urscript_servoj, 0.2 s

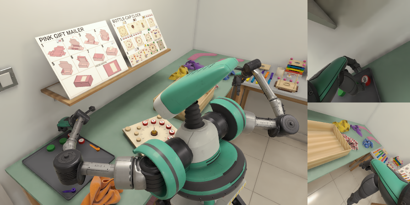R joints 125 138 -67 125 -101 96 -151, 223 -587 207, 1 2 -100, 65 -76 -1, 96, tips 15 -12 123, 21 106 124, 4 106 125, -13 107 122, -28 104 102. L joints 101 46 -91 83 39 -62 72, 735 269 44, 23 8 -97, -91 -33 -25, 37, tips 15 -21 124, 24 -72 125, 6 -73 125, -10 -40 66, -21 -39 59. Torso joints 131. Base. Camera -239 528 824, 61 -57 -55, -68 -73 1
servoj([2.1872, 2.4144, -1.1682, 2.1874, -1.7579, 1.6694, -2.6307]) # right
rq_move(0) # right
set_thumb([0.015, -0.012, 0.123]) # right
set_index([0.021, 0.106, 0.124]) # right
set_middle([0.004, 0.106, 0.125]) # right
set_ring([-0.013, 0.107, 0.122]) # right
set_little([-0.028, 0.104, 0.102]) # right
servoj([1.7712, 0.7982, -1.5820, 1.4560, 0.6823, -1.0901, 1.2572]) # left
rq_move(157) # left
set_thumb([0.015, -0.021, 0.124]) # left
set_index([0.024, -0.072, 0.125]) # left
set_middle([0.006, -0.073, 0.125]) # left
set_ring([-0.010, -0.040, 0.066]) # left
set_little([-0.021, -0.039, 0.059]) # left
set_torso([0.131])
set_base([0.000, 0.000, 0.0000])

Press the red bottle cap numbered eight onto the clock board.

servoj([1.7724, 0.7653, -1.5602, 1.3776, 0.8107, -1.1018, 1.1620]) # left
set_index([0.024, -0.073, 0.126]) # left
set_middle([0.006, -0.072, 0.125]) # left
set_little([-0.021, -0.040, 0.058]) # left
set_base([0.000, 0.000, 0.0001])
